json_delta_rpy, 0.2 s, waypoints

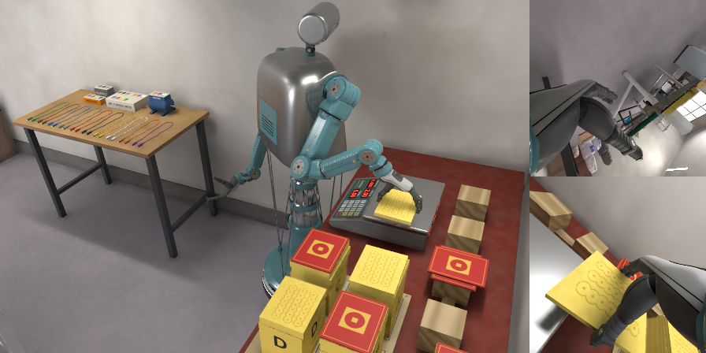R 76 -560 1002, 0 -2 -100, 62 -78 2, 96, tips 15 -22 117, 21 112 121, 4 111 122. L -379 236 740, -92 2 39, 39 1 92, 96, tips 15 12 123, 21 -106 124, 4 -106 125. Base. Camera -775 -1517 1933, 30 78 -54, 92 -40 -7

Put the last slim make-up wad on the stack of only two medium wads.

{"right": {"position": {"x": -54.8, "y": -6.3, "z": 9.1}, "rotation": {"roll": 0.1, "pitch": 0.2, "yaw": -0.1}, "thumb": {"thumb_x": -0.4, "thumb_y": 2.4, "thumb_z": 0.8}, "index": {"index_x": -0.2, "index_y": -5.1, "index_z": 2.1}, "middle": {"middle_x": 0.0, "middle_y": -2.2, "middle_z": 0.5}}, "left": {"position": {"x": -0.1, "y": 0.0, "z": 0.0}}}
